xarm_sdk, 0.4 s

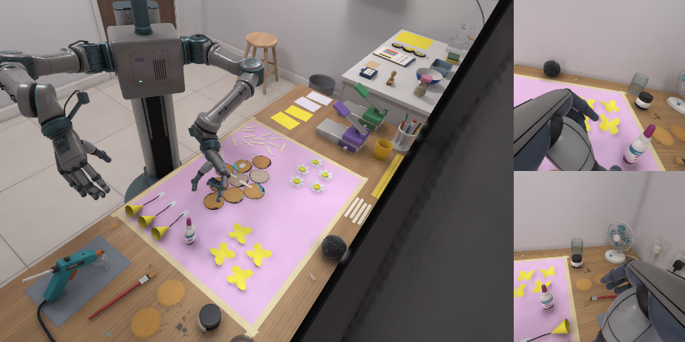R 703 -203 250, 6 50 -86, 99 -12 0, 93, tips 15 -10 122, 21 103 119, 4 105 123, -13 105 119, -28 102 98. L 733 48 116, 52 -61 -61, -75 -66 1, 43, tips 15 -5 121, 15 -90 121, 7 -36 87, -9 -31 78, -18 -32 70. Camera 1329 -109 846, -62 33 -71, 38 92 9
right.set_servo_cartesian([703.5, -203.4, 249.9, 179.8, -30.4, 83.2])
right.set_gripper_position(850)
right.move_thumb(14.8, -9.8, 122.0)
right.move_index(21.3, 103.4, 119.1)
right.move_middle(3.9, 105.1, 122.9)
right.move_ring(-12.6, 105.4, 119.5)
right.move_little(-28.4, 101.5, 98.4)
left.set_servo_cartesian([733.5, 48.4, 116.5, 178.7, -52.6, -47.9])
left.set_gripper_position(394)
left.move_thumb(15.0, -5.1, 120.8)
left.move_index(14.8, -90.3, 121.3)
left.move_middle(6.5, -36.2, 86.5)
left.move_ring(-8.6, -31.5, 78.2)
left.move_little(-17.9, -32.3, 70.0)

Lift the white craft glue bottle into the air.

right.set_servo_cartesian([703.6, -203.6, 250.6, 179.8, -30.5, 83.2])
left.set_servo_cartesian([756.7, 22.7, 102.6, 179.5, -55.4, -47.7])
left.set_gripper_position(390)
left.move_middle(6.5, -36.2, 86.7)
left.move_ring(-8.6, -31.2, 77.5)
left.move_little(-17.6, -32.0, 70.5)
